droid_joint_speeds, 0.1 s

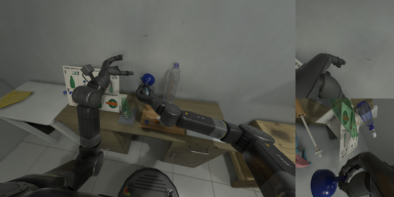R joints 59 26 -77 115 -13 -40 -47, 512 79 267, 94 21 26, -9 91 -41, 4, tips 15 38 124, 23 59 125, 6 53 125, -10 43 57, -22 41 52. L joints 24 9 2 132 20 -59 72, 524 171 375, 66 -74 -13, -74 -62 -27, 96, tips 15 11 123, 24 -104 125, 6 -104 125, -10 -40 66, -21 -39 60. Torso joints 271. Base. Head 7 44. Camera 102 10 610, 68 9 -73, 12 -99 -1

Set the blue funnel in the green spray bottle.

[0.25, -0.03, -0.30, -0.31, -0.28, 0.75, -0.40, 1.00, 0.001, 0.013, -0.001, 0.001, -0.009, 0.001, 0.000, 0.000, 0.000, 0.000, 0.000, 0.000, 0.000, 0.000, 0.000, 0.37, 0.63, 0.23, -0.51, 1.53, -0.63, -0.08, 0.00, 0.000, 0.000, 0.000, 0.000, 0.000, 0.000, 0.000, 0.000, 0.000, 0.000, 0.000, 0.000, 0.000, 0.000, 0.000, 0.000, 0.000, 0.000, 0.00, 0.00, 0.00]
